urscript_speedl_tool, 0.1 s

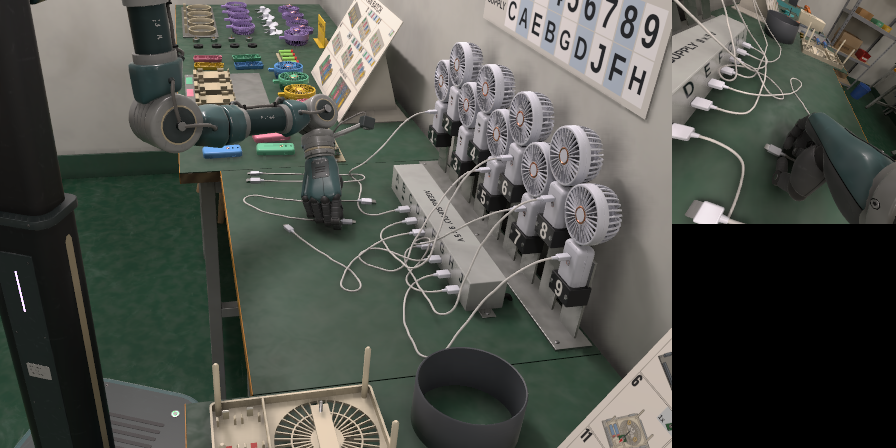R 35 675 1146, 24 97 -2, -5 0 -100, 6, tips 18 32 106, 18 62 107, 7 44 74, -10 40 66, -21 39 60. Base. Camera 1470, 2 51 86, 100 -4 0

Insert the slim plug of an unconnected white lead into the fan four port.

speedl(in_tool([0.000, 0.000, 0.000, 0.00, 0.00, 0.00]), a=5)
rq_move(252)
set_thumb([0.001, 0.039, 0.006])
set_index([0.011, -0.049, 0.010])
set_middle([0.000, 0.000, 0.000])
set_ring([0.000, 0.000, 0.000])
set_little([0.000, 0.000, 0.000])
set_base([0.000, 0.000, 0.00])
